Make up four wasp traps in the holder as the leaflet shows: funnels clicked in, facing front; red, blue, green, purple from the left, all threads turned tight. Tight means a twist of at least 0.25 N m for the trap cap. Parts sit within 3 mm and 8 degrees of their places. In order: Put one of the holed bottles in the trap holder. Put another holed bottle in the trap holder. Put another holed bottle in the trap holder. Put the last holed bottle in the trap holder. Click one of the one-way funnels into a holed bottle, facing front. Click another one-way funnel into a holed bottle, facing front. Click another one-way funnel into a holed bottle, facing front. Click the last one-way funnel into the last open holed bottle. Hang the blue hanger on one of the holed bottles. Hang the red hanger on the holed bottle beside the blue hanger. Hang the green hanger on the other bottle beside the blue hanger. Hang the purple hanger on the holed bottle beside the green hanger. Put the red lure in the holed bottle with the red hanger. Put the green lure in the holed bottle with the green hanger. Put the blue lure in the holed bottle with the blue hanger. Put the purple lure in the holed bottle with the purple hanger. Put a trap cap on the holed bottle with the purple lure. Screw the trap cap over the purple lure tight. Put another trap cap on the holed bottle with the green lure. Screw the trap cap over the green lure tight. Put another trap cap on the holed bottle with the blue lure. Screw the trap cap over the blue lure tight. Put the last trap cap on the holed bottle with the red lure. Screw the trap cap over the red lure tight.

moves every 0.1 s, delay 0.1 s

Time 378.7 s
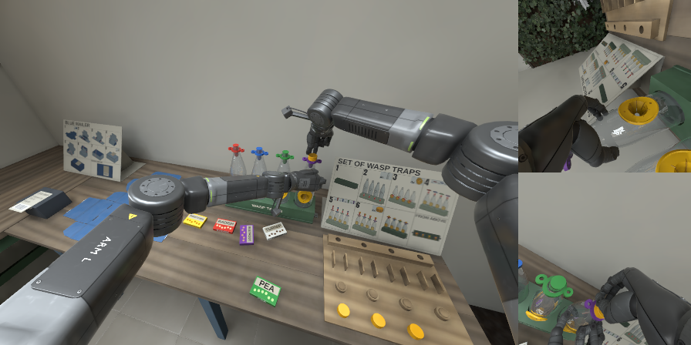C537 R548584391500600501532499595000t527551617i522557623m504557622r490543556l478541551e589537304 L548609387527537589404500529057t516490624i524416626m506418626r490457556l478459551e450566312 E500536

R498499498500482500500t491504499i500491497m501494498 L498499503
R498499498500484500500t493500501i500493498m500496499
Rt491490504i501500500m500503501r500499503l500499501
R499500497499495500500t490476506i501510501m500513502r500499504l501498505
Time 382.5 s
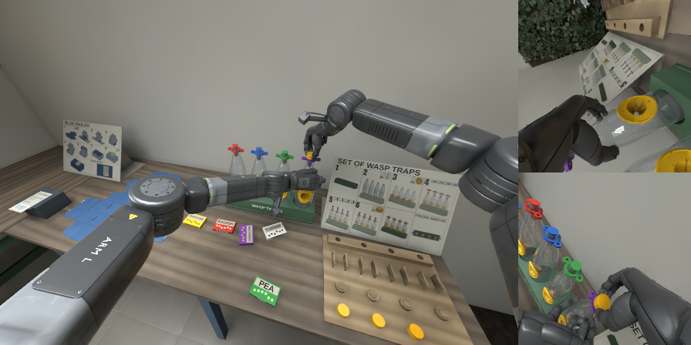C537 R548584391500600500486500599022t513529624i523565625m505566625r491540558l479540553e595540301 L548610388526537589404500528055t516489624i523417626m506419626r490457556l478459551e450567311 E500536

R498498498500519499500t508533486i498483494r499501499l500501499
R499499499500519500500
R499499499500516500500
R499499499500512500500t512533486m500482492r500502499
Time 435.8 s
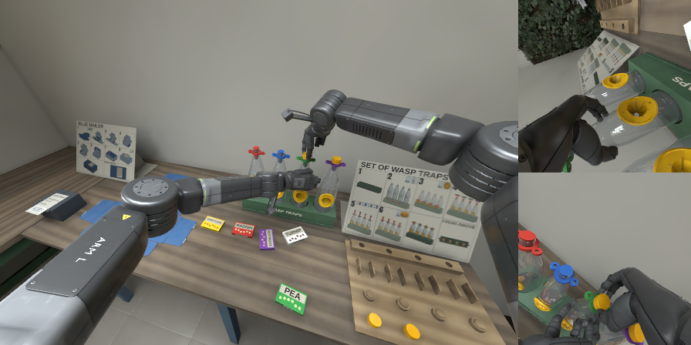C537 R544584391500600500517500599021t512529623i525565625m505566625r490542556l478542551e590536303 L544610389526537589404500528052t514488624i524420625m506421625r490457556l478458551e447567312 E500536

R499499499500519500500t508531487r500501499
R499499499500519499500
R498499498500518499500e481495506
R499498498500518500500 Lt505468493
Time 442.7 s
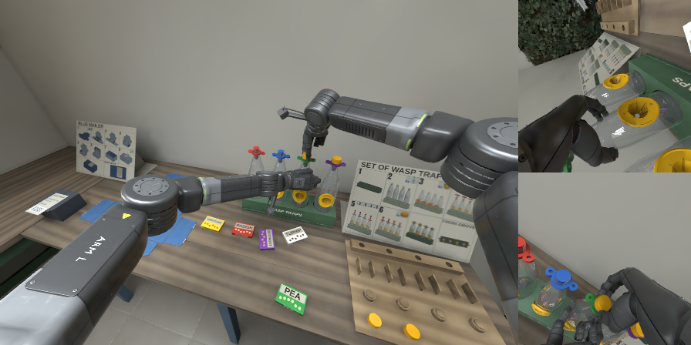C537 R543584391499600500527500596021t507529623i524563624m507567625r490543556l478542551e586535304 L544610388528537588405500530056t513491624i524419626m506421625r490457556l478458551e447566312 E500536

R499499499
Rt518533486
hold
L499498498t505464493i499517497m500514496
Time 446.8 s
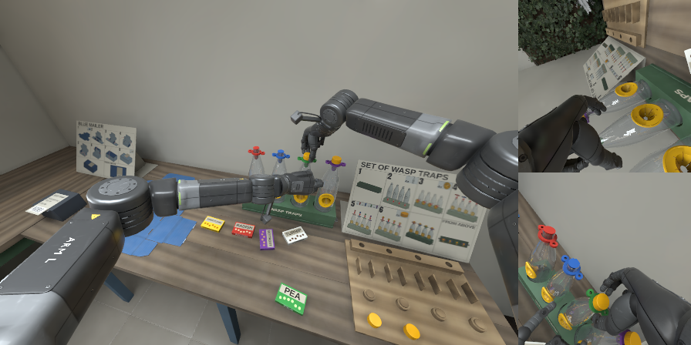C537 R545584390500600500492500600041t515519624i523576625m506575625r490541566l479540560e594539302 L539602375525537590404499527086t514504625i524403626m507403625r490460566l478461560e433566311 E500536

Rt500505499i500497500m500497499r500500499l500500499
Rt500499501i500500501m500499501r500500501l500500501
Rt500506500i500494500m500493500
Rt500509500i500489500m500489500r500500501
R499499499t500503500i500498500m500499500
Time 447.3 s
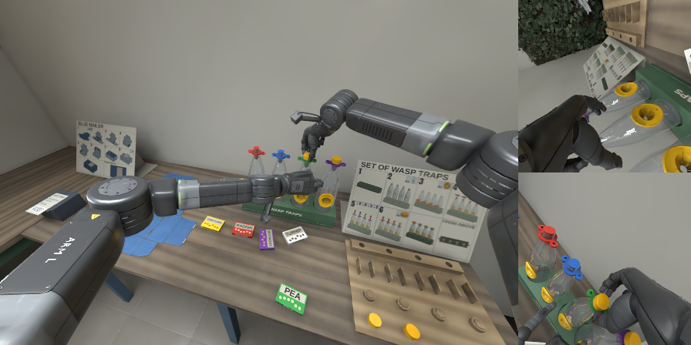C537 R545584390500600500492500600032t515524624i523572626m506571625r490540565l478539560e594539301 L539602375525537590404500527086t514504625i524403626m507403625r490460566l478461560e433566311 E500536

Rt501508498i500497499m500498499r500500498l501500498
Rt501514496i499496498m500496497r500500497
Ri499494498m500494497l501500497
Rt501513496i499492498m500492497r500500497l501500497
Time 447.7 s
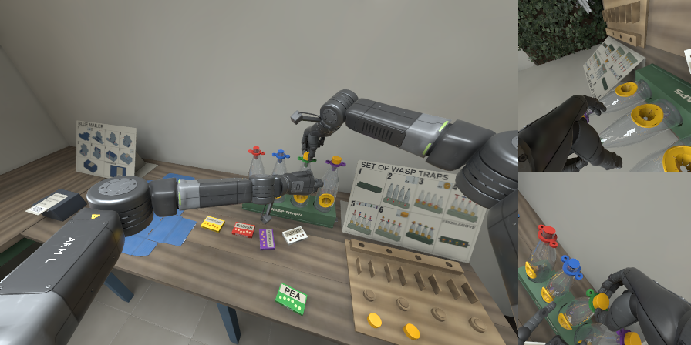C537 R545584390500600500492500600024t516529624i524568625m506567625r490540564l479539558e594539302 L539602375525537590404500527086t514504625i524403626m507403625r490460566l478461560e433566311 E500536

Rm500492498r500500497
R499499498r500500497l500500498
Rt501514496r500500497l500500498
Rl500500498
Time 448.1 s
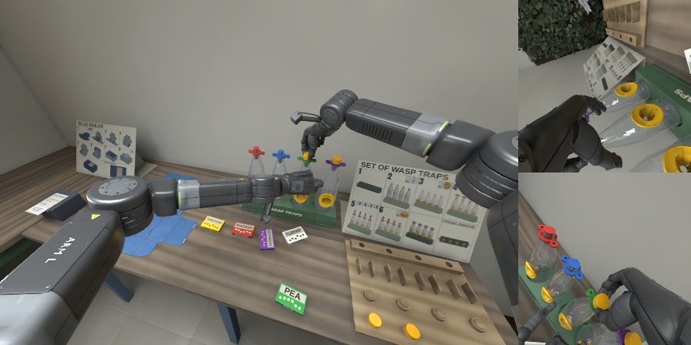C537 R545584390500600500492500600023t516529624i524567625m506567625r490540561l479539555e594539301 L539602375525537590404500527086t514504625i524403626m507403625r490460566l478461560e433566311 E500536

R499500499t501515496r500501497l500501498e498497500
R500500499500500501500l500501498
R503500499500500502500
R505499500500502502500
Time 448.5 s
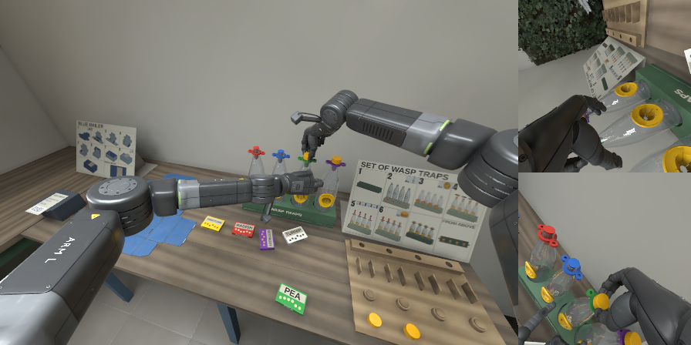C537 R545584390500600500492500600023t516529624i524567625m506567625r490541557l479540552e594538301 L539602375525537590404500527086t514504625i524403626m507403625r490460566l478461560e433566311 E500536

R503499500500504501500r499501499l500501499
R501499500500505500500
hold
R495499499500501499500r500502499
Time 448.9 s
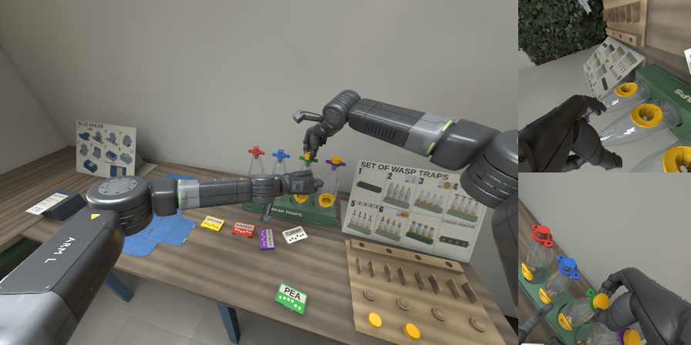C537 R546584390498600500496500600023t516529624i524567625m506567625r490541556l478541551e594538301 L539602375525537590404499527086t514504625i524403626m507403625r490460566l478461560e433566311 E500536

R490499498500500497500
R488499497501500496500
R491499498
R496499498500499499500
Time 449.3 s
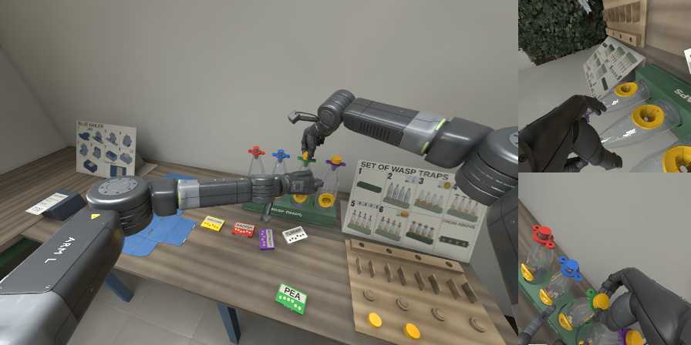C537 R544584390501600500497500600023t516529624i524567625m506567625r490543556l478541551e592537302 L539602375525537590404499527086t514504625i524403626m507403625r490460566l478461560e433566311 E500536

R499499499499497499500
R499500499
R499500500500498500500
R500500499
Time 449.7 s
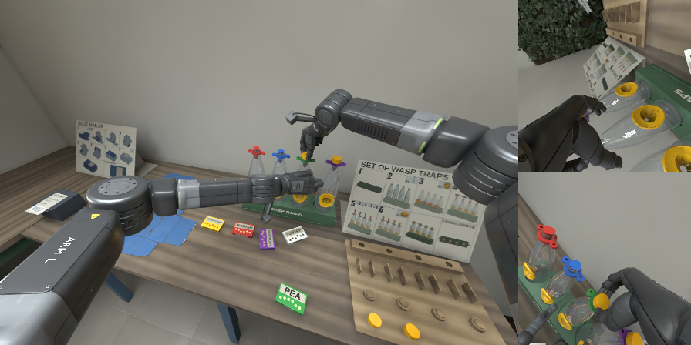C537 R544584390503600500494500600023t516529624i524567625m506567625r490543556l478541551e592537302 L539602375525537590404500527086t514504625i524403626m507403625r490460566l478461560e433566311 E500536

R503500499500500502500
R504500499500500502500
hold
Rt500508498i500496499m500496499
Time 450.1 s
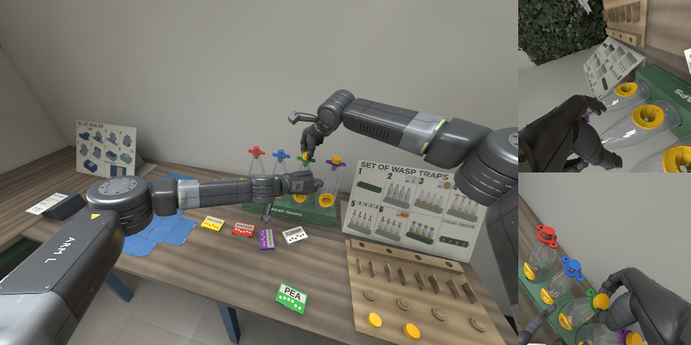C537 R544584390501600500494500600023t516529624i524567625m506567625r490543556l478541551e593538302 L539602375525537590404500527086t514504625i524403626m507403625r490460566l478461560e433566311 E500536

R500499499t500499500i500499500m500499500
Ri500501500m500501500
Rt500499500i500502500m500502500
Rt500499500i500503500m500503500
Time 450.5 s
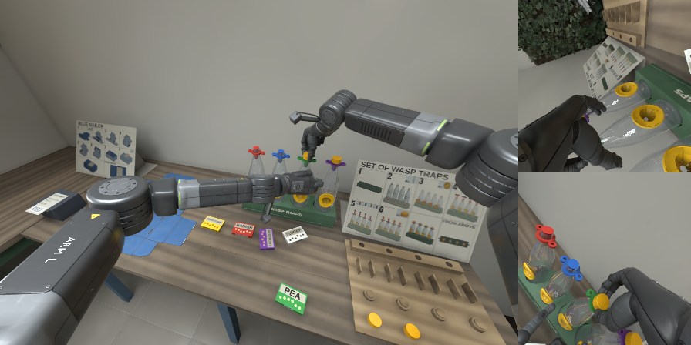C537 R545584390500600500494500600026t515527624i524568625m506567625r490543556l478541551e593538302 L539602375525537590404500527086t514504625i524403626m507403625r490460566l478461560e433566311 E500536

Rt500498500i500503500m500503500
Rt500490500i500508500m500508500r500498504l500500502
Ri500506500l500499503
Rr500498507l501498506
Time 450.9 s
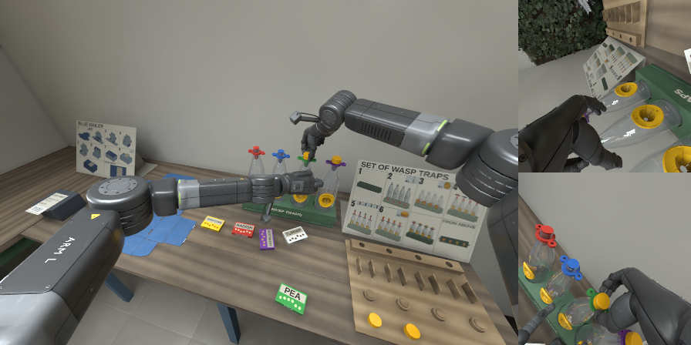C537 R545584390500600500494500600034t515524624i524573625m506572625r490543556l478541551e593538302 L539602375525537590404500527086t514504625i524403626m507403625r490460566l478461560e433566311 E500536

hold
Rl500500503
Rr500500502l500500502
Rr500500502l500500502
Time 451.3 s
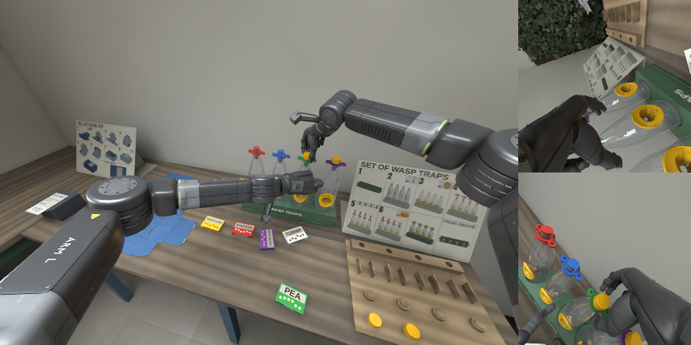C537 R545584390500600500494500600045t515517624i524577625m506577625r490541564l478540558e593538302 L539602375525537590404500527086t514504625i524403626m507403625r490460566l478461560e433566311 E500536

Rr500500502
hold
Rr500500501
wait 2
R499485499 L480491492496494496500
R499470497 L462482485492488493500
R502458486500497500500 L448476480490483491500
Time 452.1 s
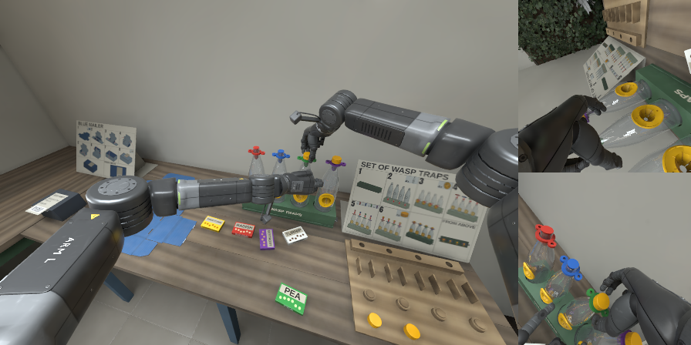C537 R545583390500600500494500600045t515517624i524577625m506577625r490540566l478539559e593538301 L537602375524538589403501525086t514504625i524403626m507403625r490460566l478461560e431567310 E500536

R504459471500494500500e519483484 L447475479490483491500
R511469456500491500500e533486475 L448476480489483491500
R515483447500489500500e541493469 L450476481489483491500
R516506445499488500500 L450476481489483491500
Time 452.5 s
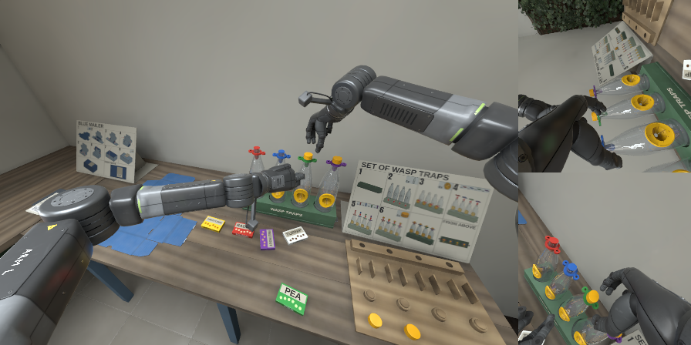C537 R547569382500600501488499599045t515517624i524577625m506577625r490540566l478539559e600532296 L518593367510548587401515503086t514504625i524403626m507403625r490460566l478461560e415569305 E500536

R514521450499489500500 L450476482489482492500
R508522467499492500500 L449476482489482492500e466486482
R502511484 L448476483489483491500
L447476482489483491500
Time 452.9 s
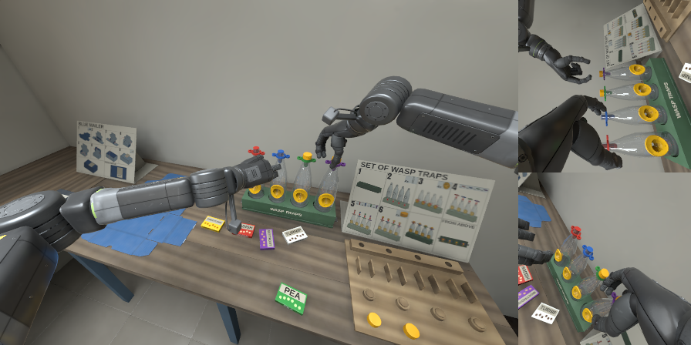C537 R552574364500600501474500597045t515517624i524577625m506577625r490540566l478539559e614535286 L498585361497560580406524478086t514504625i524403625m507403625r490460566l478461560e401566299 E500536

L447476482489483491500
L448476482489483491500
R500499499 L449475482489483491500
L449476482489483492500
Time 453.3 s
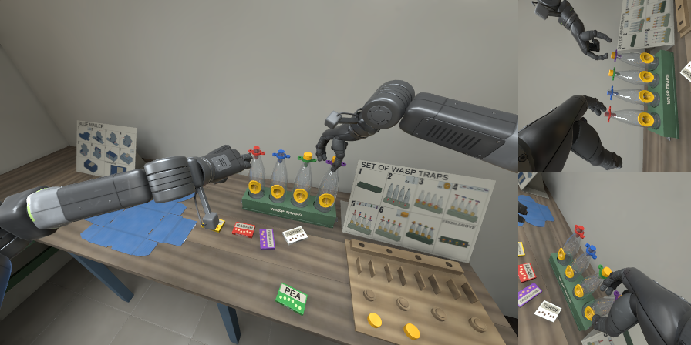C537 R552574363500600500473500596045t515517624i524577625m506577625r490540566l478539559e615536285 L479577354488571569416531455086t514504625i524403625m507403625r490460566l478461560e389561290 E500536

L448476481489483492500e474481469
L448476482489483491500
L448476482489483491500
L449476482489483491500
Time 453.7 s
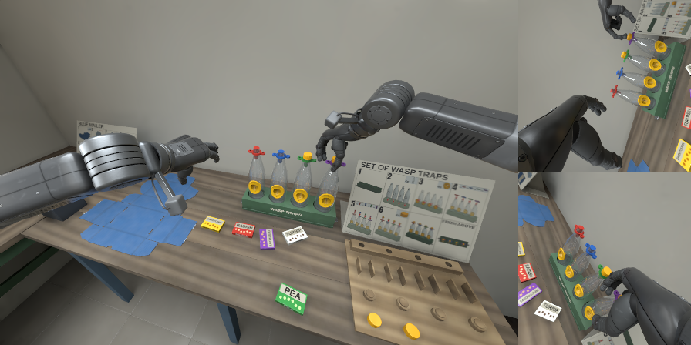C537 R553574364500600500473500596045t515517624i524577625m506577625r490540566l478539559e615536285 L459569347483582555433531433086t514504625i524403625m507403625r490460566l478461560e378555278 E500536

L448476482489482492500
L448476483489483492500
L448477483489483492500
L448477482489483491500
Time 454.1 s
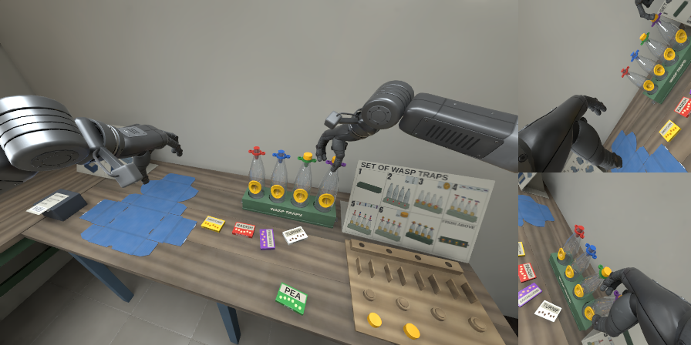C537 R553575364500600500473500596045t515517624i524577625m506577625r490540566l478539559e615536285 L439560340483590539453527416086t514504625i524403625m507403625r490460566l478461560e371551266 E500536

L448477482489483491500
L448476482490483492500
L448476482489483492500
L448477482489483492500
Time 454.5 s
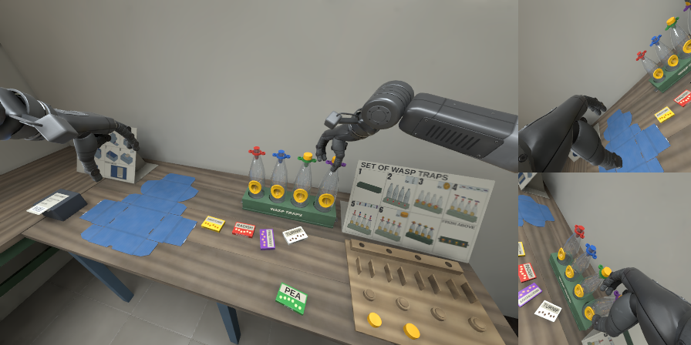C537 R553575364500600500473500596045t515517624i524577625m506577625r490540566l478539559e615536285 L419552333487597522476519405086t514504625i524403625m507403625r490460566l478461560e368550256 E500536

L448477483489483491500
L448477483490483492500
L452478483490485492500
L468486488493490495500
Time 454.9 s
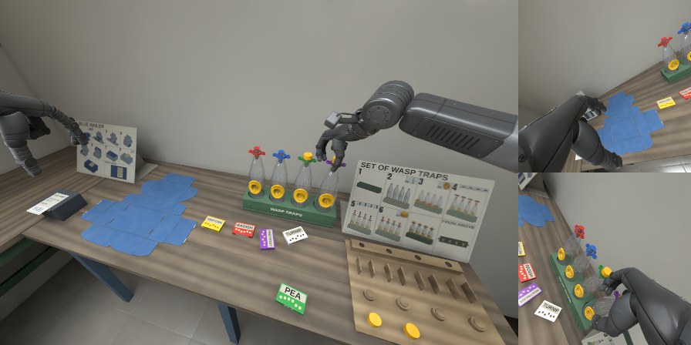C537 R553574364500600500473500596045t515517624i524577625m506577625r490540566l478539559e615536285 L399544326496600506500506400086t514504625i524403625m507403625r490460566l478461560e366549251 E500536

Le500496498
hold
hold
hold
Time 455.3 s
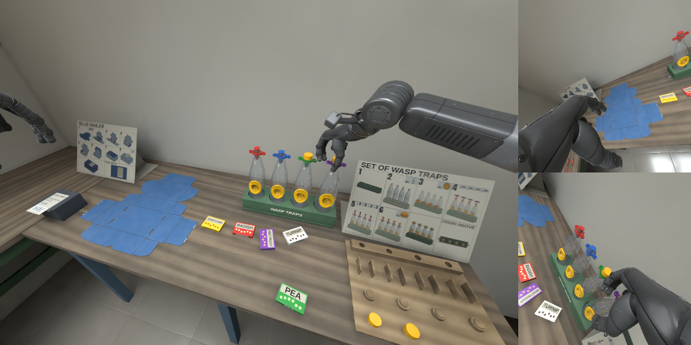C537 R553574364500600500473500596045t515517624i524577625m506577625r490540566l478539559e615536285 L391541323501600500509500400086t514504625i524403625m507403625r490460566l478461560e367547251 E500536

hold
hold
R503500500 L502499500
L503499500
hold
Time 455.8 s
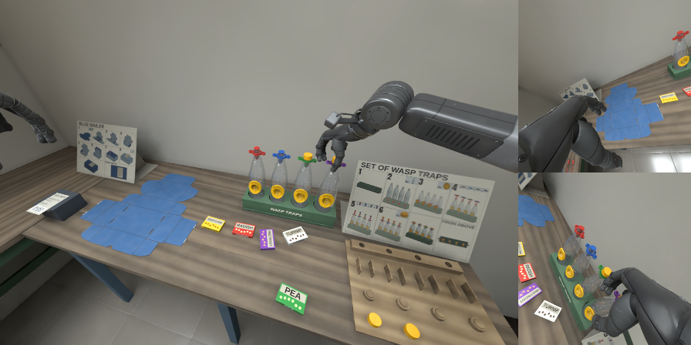C537 R553575364501600500473500596045t515517624i524577625m506577625r490540566l478539559e615536285 L391541323500600500509500400086t514504625i524403625m507403625r490460566l478461560e367547251 E500536

hold
hold
hold
B498499494
B492497481
